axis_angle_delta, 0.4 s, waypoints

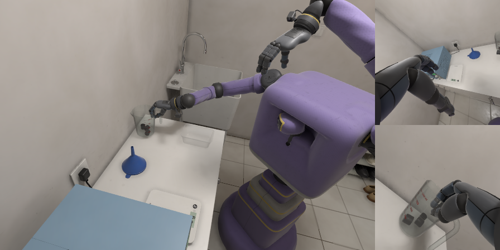R 610 -501 140, 35 -30 -89, 66 -60 46, 0, tips 17 33 105, 26 47 106, 7 47 106. L 411 -50 555, 0 0 -100, -100 0 0, 83, tips 17 11 104, 26 -92 107, 7 -92 107. Camera 965 315 775, -45 -65 -61, -85 52 8

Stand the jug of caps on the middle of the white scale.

right position: 0.2 1.2 3.3; rotation: -0.69 -0.72 -0.01 2.0; thumb: 0.3 2.5 -1.4; index: 0.0 -1.9 -1.1; middle: 0.0 -1.1 -0.5
left position: 0.0 0.0 0.0; rotation: -0.71 -0.68 -0.17 0.1
